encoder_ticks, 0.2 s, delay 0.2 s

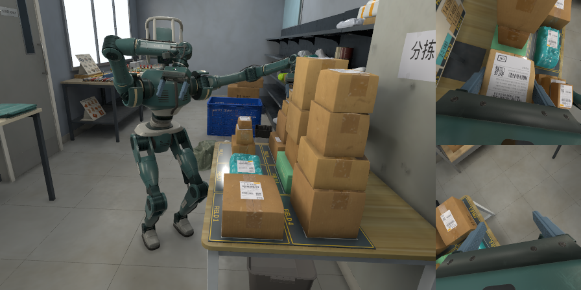R joints 138 23 -114 94 103 -104 117, 473 -181 1102, 29 -49 -82, -86 -51 0, 100. L joints 119 65 -103 56 117 -83 -43, 552 504 1059, 46 -34 -82, -58 -81 1, 85. Torso joints 291. Base. Camera 1552 -671 1307, -78 53 -34, 56 83 3
3616,2309,752,3121,3215,868,3383,100,3406,2793,880,2686,3376,1098,1554,85,291,0,0,2048

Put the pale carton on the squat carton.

3615,2306,752,3118,3215,867,3382,100,3387,2802,882,2695,3378,1114,1548,79,291,0,0,2048
